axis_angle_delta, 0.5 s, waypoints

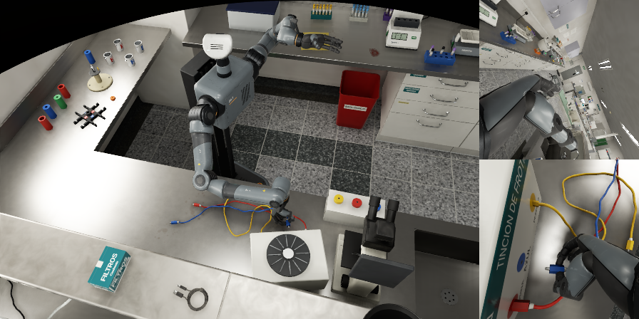R 614 -327 68, 72 1 -70, -68 -22 -70, 3, tips 14 31 108, 25 55 109, 6 45 63, -14 43 56. L 415 313 543, 88 -45 17, -48 -85 24, 96, tips 17 13 122, 29 -106 123, 6 -107 125, -18 -107 121. Base. Camera 889 -934 1520, -38 44 -82, 81 58 -7

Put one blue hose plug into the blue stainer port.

right position: 2.3 -3.3 0.1; rotation: 0.59 0.45 -0.67 7.3; gripper: 0.0; thumb: 0.4 0.9 -0.4; index: 0.0 -0.8 -0.4; middle: 0.0 0.0 0.0; ring: 0.0 -0.1 0.0
left position: 0.0 0.0 0.0
base: 0.0 0.0 0.0
